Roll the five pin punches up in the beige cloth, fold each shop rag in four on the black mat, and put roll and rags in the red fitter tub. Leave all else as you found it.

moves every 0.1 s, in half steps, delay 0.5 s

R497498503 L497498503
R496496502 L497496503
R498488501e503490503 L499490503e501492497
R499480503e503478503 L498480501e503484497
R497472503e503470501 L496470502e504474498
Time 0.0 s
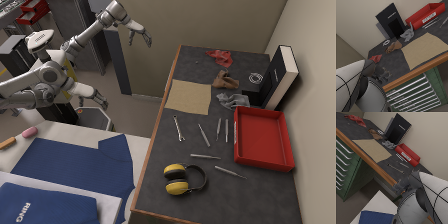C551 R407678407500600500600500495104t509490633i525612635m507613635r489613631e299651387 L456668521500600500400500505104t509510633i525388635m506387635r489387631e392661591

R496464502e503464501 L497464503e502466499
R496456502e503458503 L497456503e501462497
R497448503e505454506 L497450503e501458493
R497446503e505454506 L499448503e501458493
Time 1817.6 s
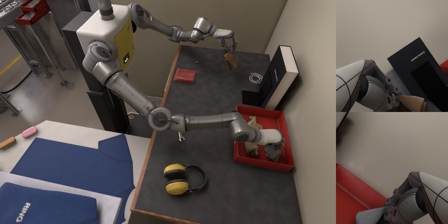C551 R623699361551586501586450491001t516538636i526553635m507556637r489551632e490672380 L596668503552582475423557527000t517459635i529448635m507445636r489449632e513690587

Rt502514496 Lt504470487
Rt502514496 Lt504470487
Rt502514496 Lt504470487
Rt502514496 Lt504470487
Rt502514496 Lt504470487
Rt502514496 Lt504470487
Rt502514496 Lt504470487
Rt502514496 Lt504470487
Rt502514496 Lt504470487
Rt502514496 Lt504470487
Rt502514496 Lt504470487
Rt502514496 Lt504470487
Rt502514496 Lt504470487
Rt502514496 Lt504470487
Rt502514496 Lt504470487
Rt502514496 Lt504470487
Rt502514496 Lt504470487
Rt502514496 Lt504470487
Rt502514496 Lt504470487
Rt502514496 Lt504470487
Rt502514496 Lt504470487
Rt502514496 Lt504470487
Rt502514496 Lt504470487
Rt502514496 Lt504470487
Rt502514496 Lt504470487
Rt502514496 Lt504470487
Rt502514496 Lt504470487
Rt502514496 Lt504470487
Rt502514496 Lt504470487
Rt502514496 Lt504470487
Rt502514496 Lt504470487
Rt502514496 Lt504470487
Rt502514496 Lt504470487
Rt502514496 Lt504470487
Rt502514496 Lt504470487
Rt502514496 Lt504470487
Rt502514496 Lt504470487
Rt502514496 Lt504470487
Rt502514496 Lt504470487
Rt502514496 Lt504470487
Rt502514496 Lt504470487
Rt502514496 Lt504470487
Rt502514496 Lt504470487
Rt502514496 Lt504470487
Rt502514496 Lt504470487
Rt502514496 Lt504470487
Rt502514496 Lt504470487
Rt502514496 Lt504470487
Rt502514496 Lt504470487
Rt502514496 Lt504470487
Rt502514496 Lt504470487
Rt502514496 Lt504470487
Rt502514496 Lt504470487
Rt502514496 Lt504470487
Rt502514496 Lt504470487
Rt502514496 Lt504470487
Rt502514496 Lt504470487
Rt502514496 Lt504470487
Rt502514496 Lt504470487
Rt502514496 Lt504470487
Rt502514496 Lt504470487
Rt502514496 Lt504470487
Rt502514496 Lt504470487
Rt502514496 Lt504470487
Rt502514496 Lt504470487
Rt502514496 Lt504470487
Rt502514496 Lt504470487
Rt502514496 Lt504470487
Rt502514496 Lt504470487
Rt502514496 Lt504470487
Rt502514496 Lt504470487
Rt502514496 Lt504470487
Rt502514496 Lt504470487
Rt502514496 Lt504470487
Rt502514496 Lt504470487
Rt502514496 Lt504470487
Rt502514496 Lt504470487
Rt502514496 Lt504470487
Rt502514496 Lt504470487
Rt502514496 Lt504470487
Rt502514496 Lt504470487
Rt502514496 Lt504470487
Rt502514496 Lt504470487
Rt502514496 Lt504470487
Rt502514496 Lt504470487
Rt502514496 Lt504470487
Rt502514496 Lt504470487
Rt502514496 Lt504470487
Rt502514496 Lt504470487
Rt502514496 Lt504470487
Rt502514496 Lt504470487
Rt502514496 Lt504470487
Rt502514496 Lt504470487
Rt502514496 Lt504470487
Rt502514496 Lt504470487
Rt502514496 Lt504470487
Rt502514496 Lt504470487
Rt502514496 Lt504470487
Rt502514496 Lt504470487
Rt502514496 Lt504470487
Rt502514496 Lt504470487
Rt502514496 Lt504470487
Rt502514496 Lt504470487
Rt502514496 Lt504470487
Rt502514496 Lt504470487
Rt502514496 Lt504470487
Rt502514496 Lt504470487
Rt502514496 Lt504470487
Rt502514496 Lt504470487
Rt502514496 Lt504470487
Rt502514496 Lt504470487
Rt502514496 Lt504470487
Rt502514496 Lt504470487
Rt502514496 Lt504470487
Rt502514496 Lt504470487
Rt502514496 Lt504470487
Rt502514496 Lt504470487
Rt502514496 Lt504470487
Rt502514496 Lt504470487
Rt502514496 Lt504470487
Rt502514496 Lt504470487
Rt502514496 Lt504470487
Rt502514496 Lt504470487
Rt502514496 Lt504470487
Rt502514496 Lt504470487
Rt502514496 Lt504470487
Rt502514496 Lt504470487
Rt502514496 Lt504470487
Rt502514496 Lt504470487
Rt502514496 Lt504470487
Rt502514496 Lt504470487
Rt502514496 Lt504470487
Rt502514496 Lt504470487
Rt502514496 Lt504470487
Rt502514496 Lt504470487
Rt502514496 Lt504470487
Rt502514496 Lt504470487
Rt502514496 Lt504470487
Rt502514496 Lt504470487
Rt502514496 Lt504470487
Rt502514496 Lt504470487
Rt502514496 Lt504470487
Rt502514496 Lt504470487
Rt502514496 Lt504470487
Rt502514496 Lt504470487
Rt502514496 Lt504470487
Rt502514496 Lt504470487
Rt502514496 Lt504470487
Rt502514496 Lt504470487
Rt502514496 Lt504470487
Rt502514496 Lt504470487
Rt502516495i498493497 Lt504470487
R495492502t502517495i498492497m500494497 Lt504470487
R495486502499498503500t502517495 Lt504470487
R493482503t502516495i497492497 Lt504470487
R493476503501500502500t502517495m499494497 Lt504470487
R490470502502500504500t502517495 Lt504470487
R488464503500500504500t502517495 Lt504470487
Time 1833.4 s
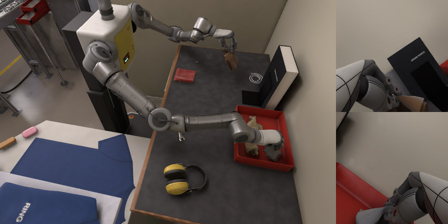C551 R623700361551586501586450491000t516538636i526554636m507556637r489551632e489672379 L596668503552582475423557527000t517459635i529448635m507445636r489449632e513690587

R486462504500500504500t502517495 Lt504470487
R486464504t502517495 Lt504470487
R485464505502500504500t502517495 Lt504470487
R482466504500500504500t502517495 Lt504470487
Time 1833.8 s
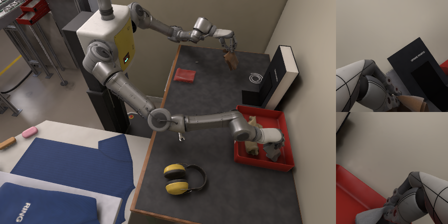C551 R622696361549587502587451491000t516538636i526553636m507556637r489551632e489671377 L596668503552582475423557527000t517459635i529448635m507445636r489449632e513690587

R480466505500498504500t502517495 Lt504470487
R477468504500498504500t502517495 Lt504470487
R478470506502500504500t502517495 Lt504470487
R477470504502500504500t502517495e495484485 Lt504470487
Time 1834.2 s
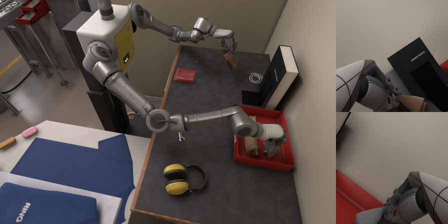C551 R620689362546589501588454491000t516538636i526553636m507556637r489551632e487669375 L596668503552582475423557527000t517459635i529448635m507445636r489449632e513690587

R476470505500500504500t502517495 Lt504470487
R474472505500500504500t502517495 Lt504470487
R472476506500498504500t502517495 Lt504470487
R472478506500498504500t502517495 Lt504470487
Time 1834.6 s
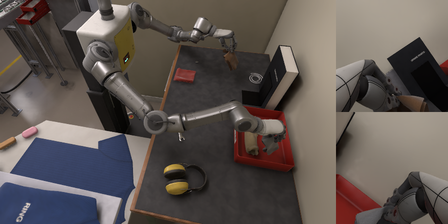C551 R615681363543590502590457492000t516538636i526553636m507556637r489551632e485668371 L596668503552582475423557527000t517459635i529448635m507445636r489449632e513690587

R469480505502500504500t502517495 Lt504470487
R468482508502500504500t502517495 Lt504470487
R466484507502500504500t502517495 Lt504470487
R466486507t502517495 Lt504470487
